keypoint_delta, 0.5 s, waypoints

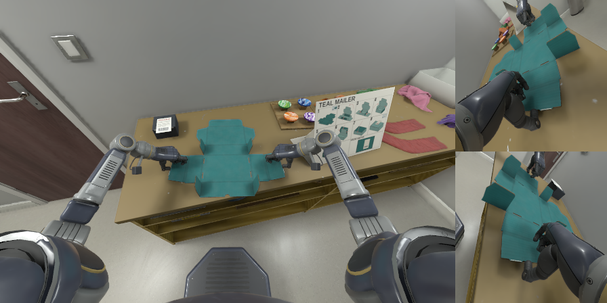R 227 594 399, -10 99 4, -95 -11 29, 31, tips 15 15 108, 16 77 108, 6 44 74, -10 40 66, -21 39 60. L -237 595 388, 10 99 4, -94 11 -33, 31, tips 15 -15 108, 16 -78 107, 6 -44 74, -10 -40 66, -21 -39 59. Base. Head -1 51. Camera 1417, 0 78 63, 100 0 0

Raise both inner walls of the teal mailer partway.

R494501500482498504513501495t503506497i500500500m500500499r500500499l500500499 L506501500517497505485500494t503494496i500500500m500500501r500500499l500500500 B500500500
